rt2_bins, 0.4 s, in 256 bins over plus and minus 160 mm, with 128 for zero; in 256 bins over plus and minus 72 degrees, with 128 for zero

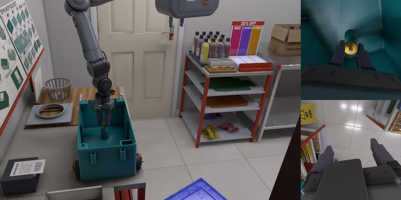R 502 -329 343, 0 0 -100, 0 -100 0, 94. L -149 544 93, 0 0 -100, 75 66 0, 30. Base. Camera -1148 916 795, 74 -47 -48, -51 -86 4

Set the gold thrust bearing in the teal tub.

0 128 128 128 128 128 128 0 128 128 120 128 128 128 205 128 128 128
